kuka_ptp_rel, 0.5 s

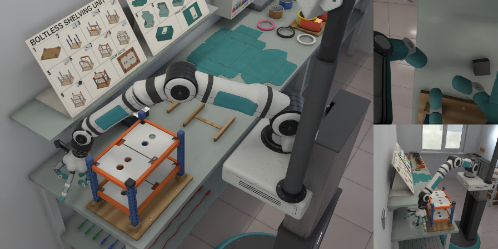R joints -32 65 66 7 32 164, 686 404 75, 22 21 -95, -71 -64 -30, 44, tips 0 -30 133, 113 -36 129, 18 24 133, -18 24 132, -109 -35 133. Torso joints 824. Base. Camera -273 1051 1417, 41 -59 -70, -82 -57 1

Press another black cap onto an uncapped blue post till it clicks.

PTP_REL {A1 3.97, A2 3.10, A3 -0.29, A4 -1.72, A5 3.35, A6 -1.57}
GRIP(43.9)
SET_little({little_x -1.5, little_y 0.0, little_z -2.3})
